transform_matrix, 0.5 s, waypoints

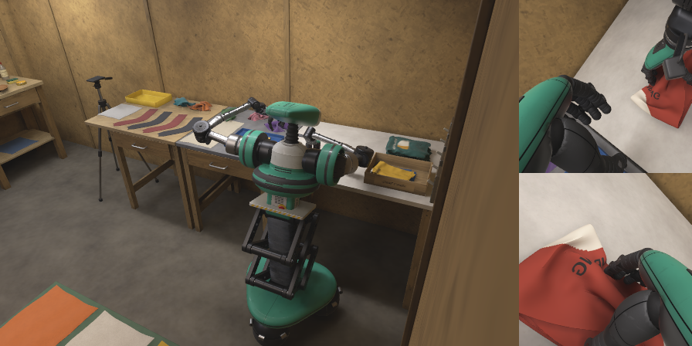R 525 67 16, 1 1 -100, 99 14 1, 96, tips 15 -9 124, 21 100 126, 4 104 125, -13 104 122, -28 103 103. L 454 249 201, 14 -10 -99, -81 56 -17, 52, tips 15 -13 124, 21 -80 125, 4 -81 125, -12 -81 122, -28 -82 109. Base. Camera -1386 -656 1164, 74 42 -53, 46 -88 -5
right matrix: -0.137 0.991 0.007 0.525 0.991 0.137 0.009 0.067 0.008 0.008 -1.000 0.016; gripper: 0.096; thumb: 0.015 -0.009 0.124; index: 0.021 0.100 0.126; middle: 0.004 0.104 0.125; ring: -0.013 0.104 0.122; little: -0.028 0.103 0.103
left matrix: -0.567 -0.811 0.141 0.454 -0.824 0.559 -0.097 0.249 0.000 -0.171 -0.985 0.201; gripper: 0.052; thumb: 0.015 -0.013 0.124; index: 0.021 -0.080 0.125; middle: 0.004 -0.081 0.125; ring: -0.012 -0.081 0.122; little: -0.028 -0.082 0.109
base: 0.000 0.000 0.000

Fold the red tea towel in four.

right matrix: -0.138 0.990 0.003 0.519 0.990 0.138 0.007 0.066 0.006 0.003 -1.000 0.013; gripper: 0.092; thumb: 0.015 -0.010 0.124; index: 0.021 0.094 0.127; middle: 0.005 0.101 0.126; ring: -0.012 0.104 0.122
left matrix: -0.567 -0.811 0.141 0.455 -0.824 0.559 -0.097 0.249 0.000 -0.171 -0.985 0.201; little: -0.027 -0.082 0.109
